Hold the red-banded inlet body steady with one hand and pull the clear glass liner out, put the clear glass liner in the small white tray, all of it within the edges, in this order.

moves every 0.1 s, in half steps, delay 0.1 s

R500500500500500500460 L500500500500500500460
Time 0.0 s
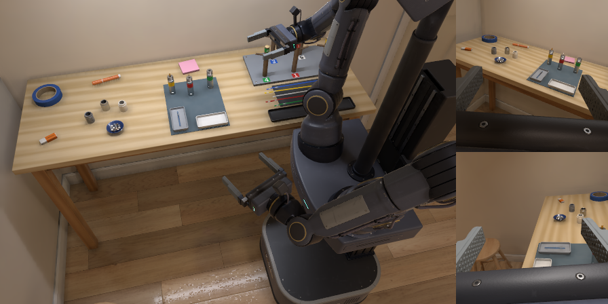C552 R519699515409507460460505591110e586636490 L504699390441507580580496560110e593638344

R492500503501500499460 L494502522
R478502510502500494460 L485506556
R466506518505498491500 L476512581
R459510522508498488460 L474516592497500500500
R456512522509498484460 L476518594
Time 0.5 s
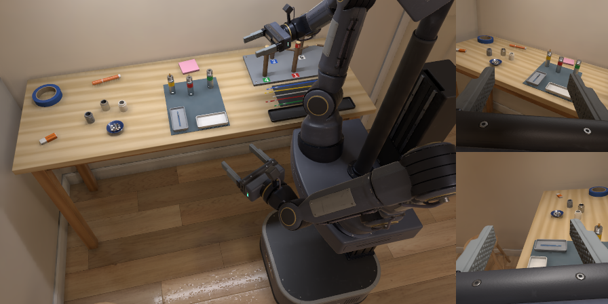C552 R512701519410514459459504591070e583636492 L500701406441507580580496560070e585639344

R457512524510496482460 L476520596
R460514524512496484500 L474522592499500499500
R459514525512498484500 L474522595497502500500
R459516525512498481500 L476524596497502500500
R460516524512498481500 L474524592
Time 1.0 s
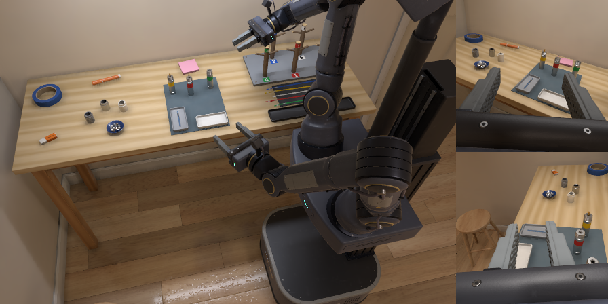C552 R500705526416534458456502590030e577636496 L492708433442509581581497559070e563642352

R460516524513496479500 L476524594497500500500
R460518524513496479500 L476528594
R462518525512498481500 L477528592
R462520522513498479500 L476528594497500500500
R463520521513496479500 L476528591
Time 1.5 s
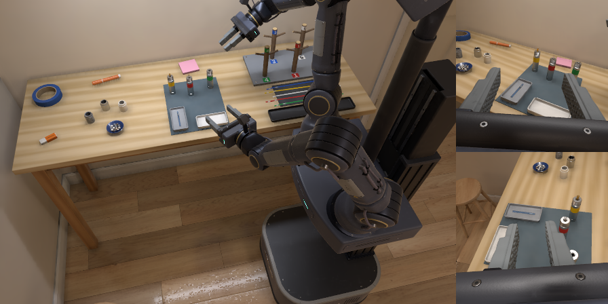C552 R488711533426555461453501589030e569638500 L485716459442512581581498558070e546648370

R463520521512496481500 L476530591
R463524521512496481500 L476534591499502499500
R463524518512496481500 L475534588497502500500
R463524515512498481500 L475534588
R463528515513498482500 L474536589497500500500
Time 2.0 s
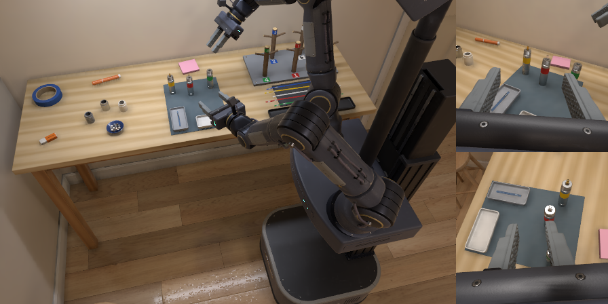C552 R477718538440571465450501587030e556641504 L478725484443513581582499557070e536659391

R464530513512496484500 L474536587
R464530511510496485500 L474538587
R468530506509498487500 L474542584499500501500
R469530502506498490500 L472546582497500500500
R473528497504500493500 L471548578
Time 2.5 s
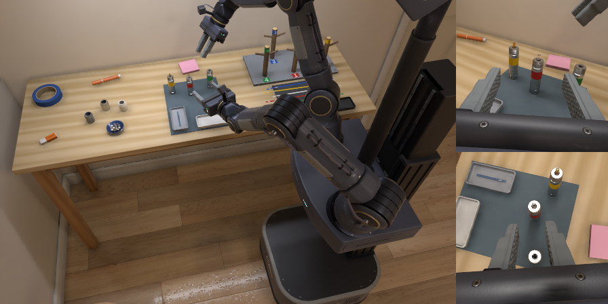C552 R467727541451582470448500585030e543646505 L471737509444515581582499557070e532675411

R480524496 L472548571
R484522494 L475548561
R487520494 L479542545
R493512493 L486526525
R498502496
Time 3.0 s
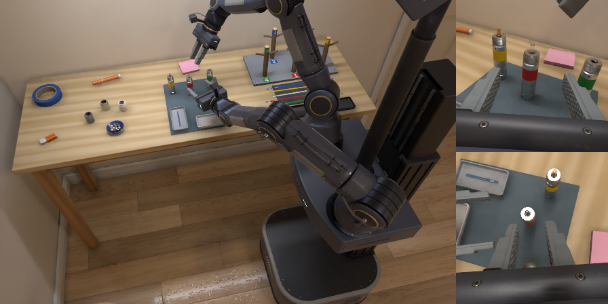C552 R462733540452583470448501585030e538648506 L464749524444516581582500557070e530693422

hold
hold
R501498499
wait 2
R504496498 L503496497
hold
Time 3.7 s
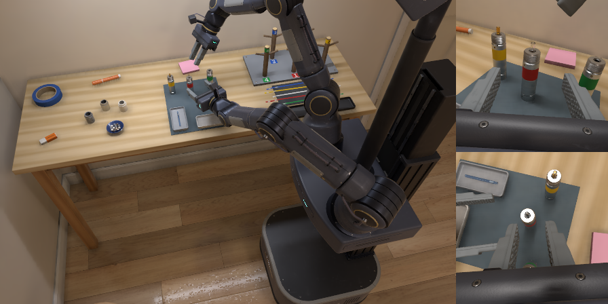C552 R462733540452583471448500585030e538648506 L464749524443515581582500557070e530693422

R503496497
hold
hold
L487510518500502500500
L472522537
L470526543
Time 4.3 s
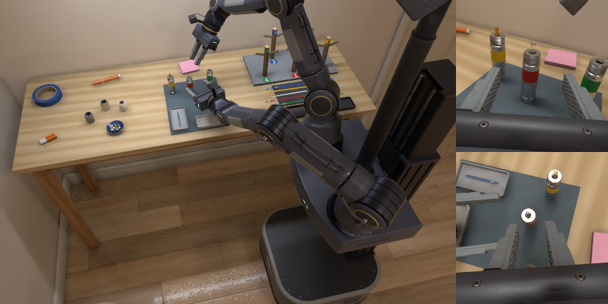C552 R462733540452583471448500585030e538648506 L461751528444515582583500556070e529700424

L473518543500500500493
L478512537
L482506527
L489502512
L499500499499498501493
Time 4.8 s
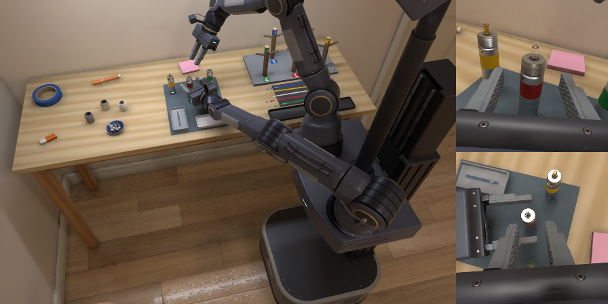C552 R462733540452583471448500585030e538648506 L455755537444516582583500556063e531718430

L503496497
L504496498501500501493
L504498498
L504498498500500500493
L504496498
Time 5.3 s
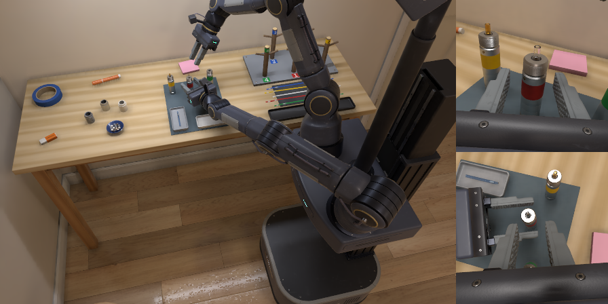C552 R462733540452583471448500585030e538648506 L455755537444516581582500557042e532718430

L504496498500500500493
hold
L504498496500500500493
hold
L503496497500500500493
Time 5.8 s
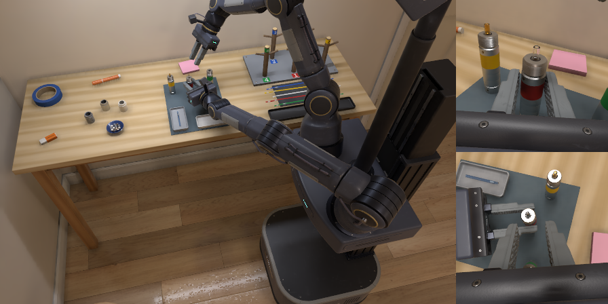C552 R462733540452583471448500585030e538648506 L455755536444516581582500557028e531718430

hold
L503498497501500501493
hold
L503498497500500500500
L503498497500500500504
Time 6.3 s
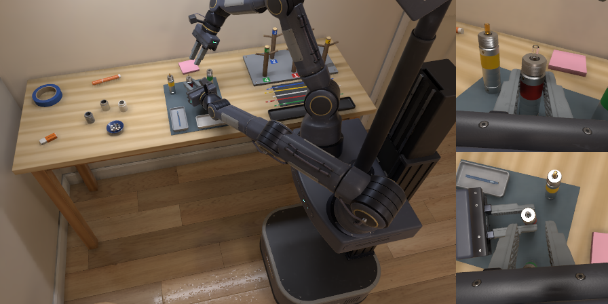C552 R462732540452583471448500585030e538648506 L455755537444516581582500557025e531718430

hold
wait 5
R489512485500500500490
R476528473
R473534470
R477530477
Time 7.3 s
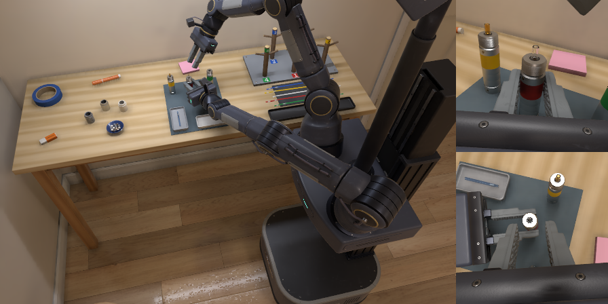C552 R458737536453583470448501585030e535650506 L455755536444515581582500557025e531718430

R485528484501500501500
R492524488
R498520493
R500516497
R501508499
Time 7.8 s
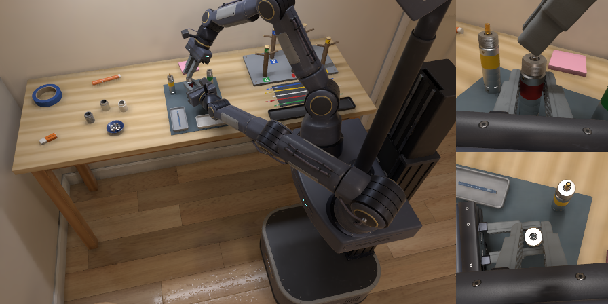C552 R455744533452583471448500585020e531653506 L455755536444515581582500557025e531718430

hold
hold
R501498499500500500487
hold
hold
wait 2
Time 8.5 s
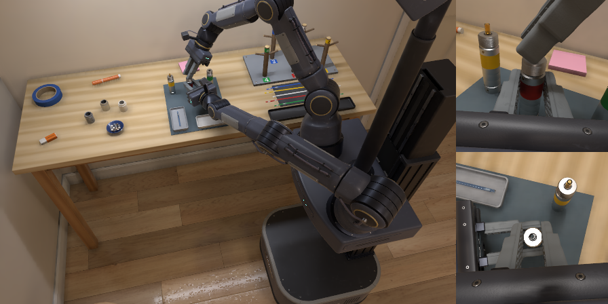C552 R454745533452583471448500585007e531653506 L455755536444515581582500557025e531718430

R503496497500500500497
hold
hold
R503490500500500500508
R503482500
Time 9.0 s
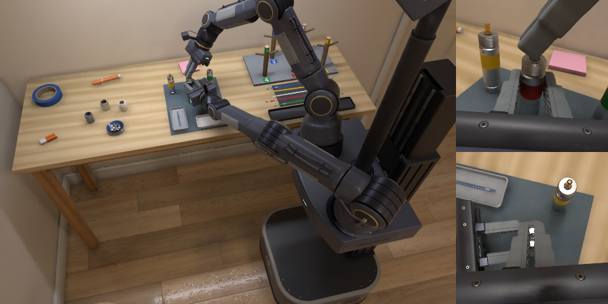C552 R454745533452583471448500585005e531652506 L455755536444515582582500557025e531718430

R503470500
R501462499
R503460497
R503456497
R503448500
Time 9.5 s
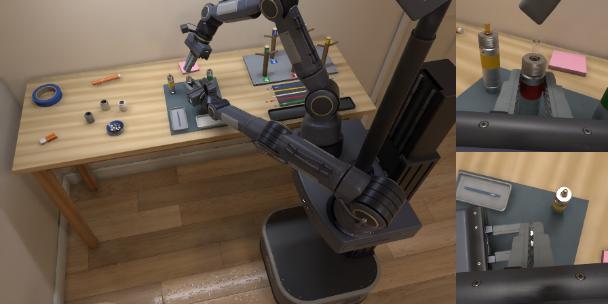C552 R454735533452583471448500585003e535649504 L455755536444515581582500557025e531718430

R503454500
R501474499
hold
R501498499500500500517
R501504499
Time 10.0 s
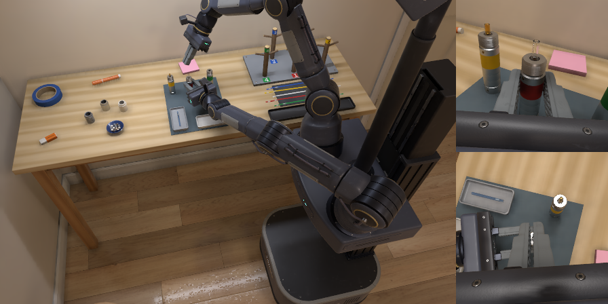C552 R454729533452583471448500585003e537648503 L455755536444515581582500557025e531718430

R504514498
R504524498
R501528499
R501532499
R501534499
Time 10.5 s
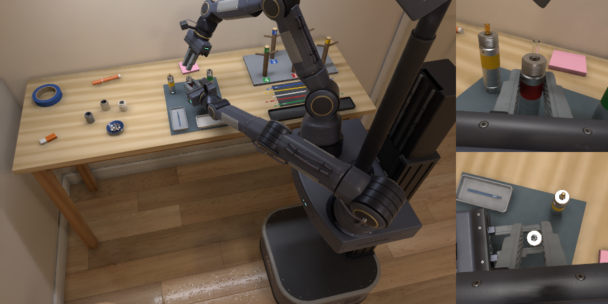C552 R454736533452583471448500585020e534650505 L455755536444515581582500557025e531718430

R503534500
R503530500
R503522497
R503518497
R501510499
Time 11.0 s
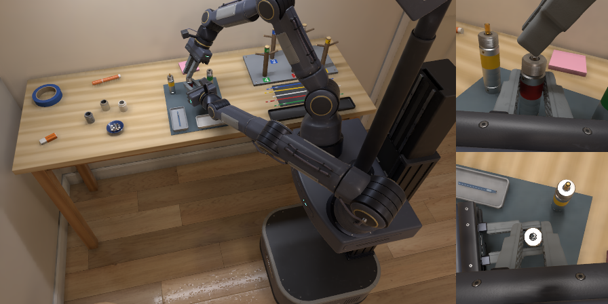C552 R454744533453583471448500585020e531652506 L455755536444515581582500557025e531718430

hold
hold
R503498500500500500494
hold
hold
hold
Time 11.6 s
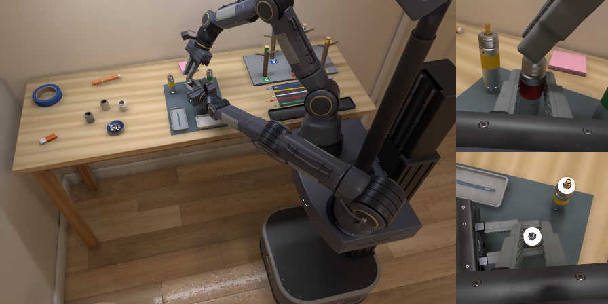C552 R454745534453583471448500585020e531653506 L455755536444515581582500557025e531718430

R503496497
R503496497501500501495
hold
R501498499500500500497
hold
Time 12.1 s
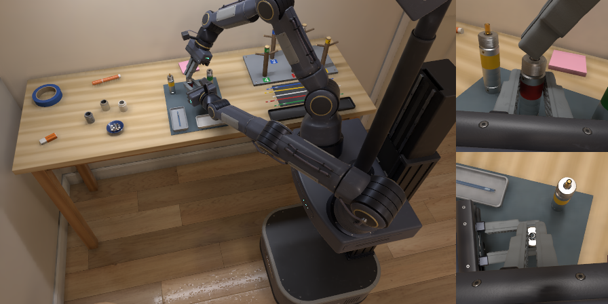C552 R455745533452583471448500585006e531652506 L455755536444515581582500557025e531718430

hold
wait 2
R501494499
R501488499
R501480499
R503474500
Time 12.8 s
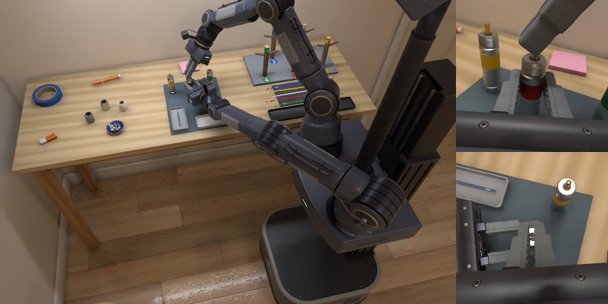C552 R454743533453583471448500585005e532652506 L454755536444515581582500557025e531718430

R503470500
R503464500
R504456498
R504450498
R503454500
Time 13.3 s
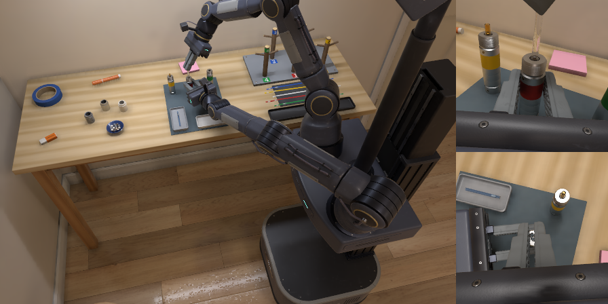C552 R455733533452583471448500585005e536649504 L455755536444515581582500557025e531718430

R501458499
R501460499
R503464497
R504478498
hold
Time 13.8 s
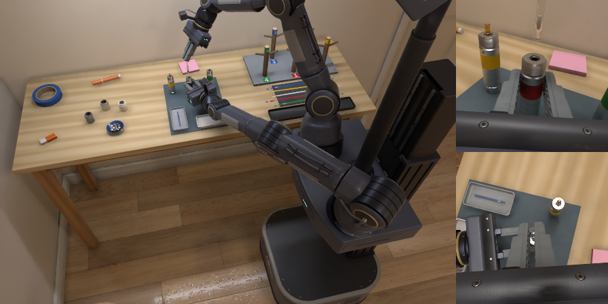C552 R455724534452583471448500585005e539647503 L454755536444515581582500557025e531718430

R501498499
hold
hold
Re487504491
Re476504482
Re472504478
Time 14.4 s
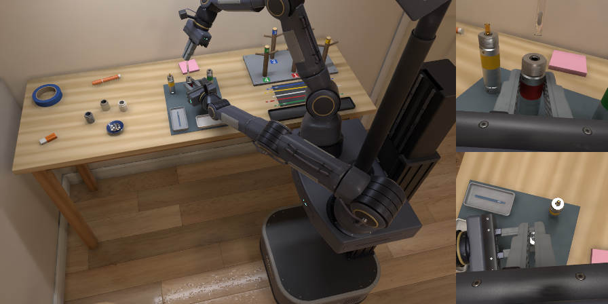C552 R455724534452583471448500585005e537647501 L454755536444515581582500557025e531718430

Re472506478
Re470508476
Re470510476
Re469512475
R503498497e470512476 L504498498500500500540
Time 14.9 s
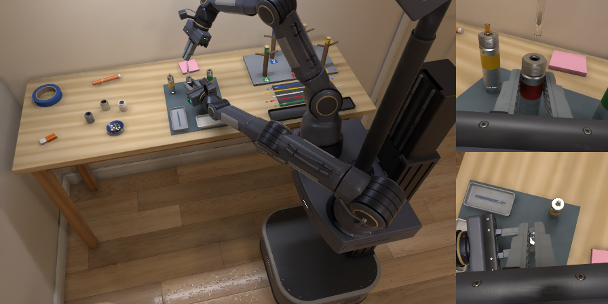C552 R455724534452583471448500585005e530648493 L454755536444515581582500557025e531718430

R507498493503496503500 L504498498500500500540
R511498488507490504500 L504498498500500500540
R515498486511486502500 L504498498500500500540
R516498482516482503500 L503496497500500500534
R519502479519478506500
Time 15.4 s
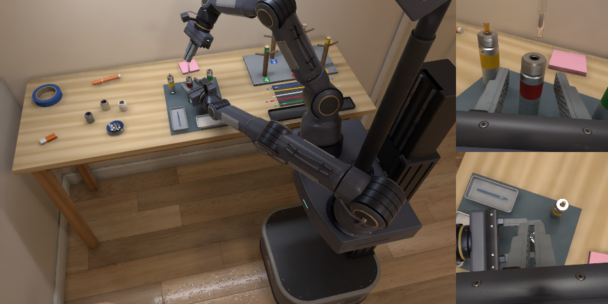C552 R457724531453584473439492579005e532646490 L454755537444516581582500557065e532719430

R520504478523472507500
R523506475530464508500
R527508470535458509500 L507496495
R528508469539456510500 L518492476
R525508472538456512500 L528486453
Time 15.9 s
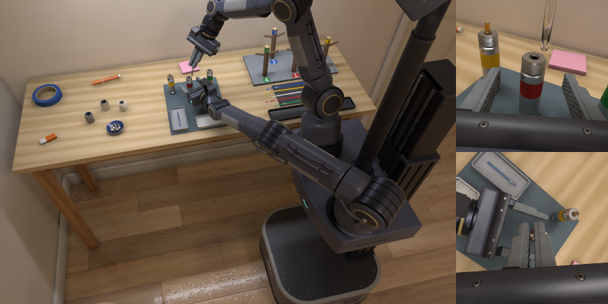C552 R463727524454587482419466547005e544640489 L456755535444515582583500556070e530714428

R525510472536456511500 L528482426
R524512473536456511500 L528480408496500496500
R523512475536456511500 L524476395484498488500
R524512476539456510500 L516474391473494479500e518378447
R525514474539454510500 L508474395466492472500e534384458
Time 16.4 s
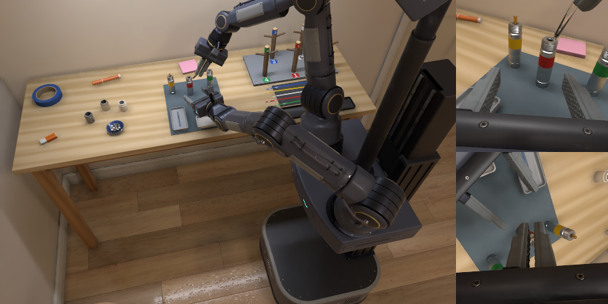C552 R469731517450586493414450494005e558637493 L462749510444529578581499559070e529683413

R524514473538454512500 L504478405460494470500e532410458
R523516475538456512500 L499480414460492470500
R523518475538456512500 L496478414460490470500
R523518475539456510500 L501476421466492472500e480482423
R523518475539456510500 L503478430472494478500e476496431
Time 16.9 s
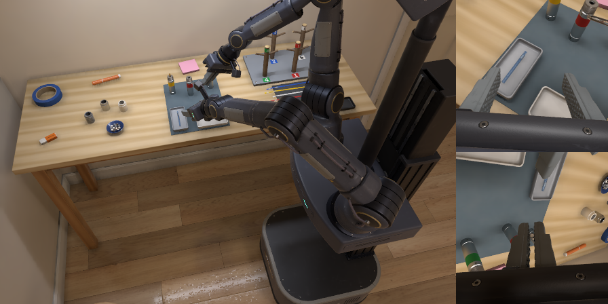C552 R474736510442582501433453442005e568638501 L462744487453567557576499565070e531667398

R523520475538454512500 L500484452482496487500e486502458
R523522477536456511500 Le495504488
R521522479532462509500 L501498499499500499500
R519520482530466508500
R517520483530466508500e474490472
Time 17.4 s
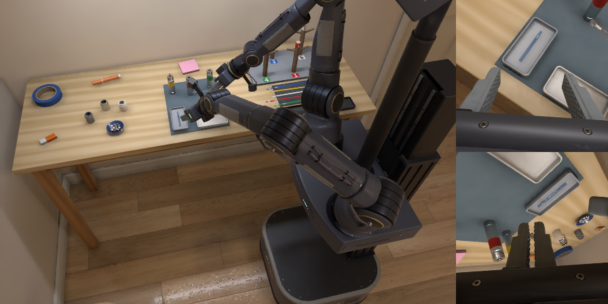C552 R479742504434575502468474409005e568638501 L462742481456574551575500566070e530667392

R519526479530464508500
R521534470532460509500
R524548473529466510500
R523554475522474506500
R515550484510486504500
